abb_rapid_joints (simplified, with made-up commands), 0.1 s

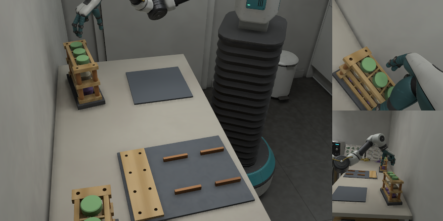R joints 47 55 78 35 -93 12, 490 -632 292, 0 -2 -100, 87 -49 2, 92, tips 15 -7 124, 24 100 126, 6 101 125, -10 41 62, -21 39 57. Torso joints 401. Base. Camera 1669 85 912, -75 -24 -61, -31 95 1
MoveAbsJ [47.3,54.8,78.3,35.0,-92.6,12.2], v10, fine, tool0;
g_MoveTo 91.9;
Set_thumb [14.8,-6.5,124.3];
Set_index [23.8,100.2,125.6];
Set_middle [5.8,100.5,125.4];
Set_ring [-9.7,40.9,62.5];
Set_little [-21.2,38.9,57.1];
Set_torso [401.0];
Set_base [0.0,0.0,0.0];

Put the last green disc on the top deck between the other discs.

MoveAbsJ [45.3,58.5,87.0,39.8,-98.2,18.0], v400, fine, tool0;
Set_thumb [14.7,-6.5,124.2];
Set_index [23.7,100.1,125.7];
Set_middle [5.8,101.0,125.4];
Set_ring [-9.7,40.9,64.5];
Set_little [-21.0,39.0,58.1];
Set_base [-0.1,0.2,0.0];
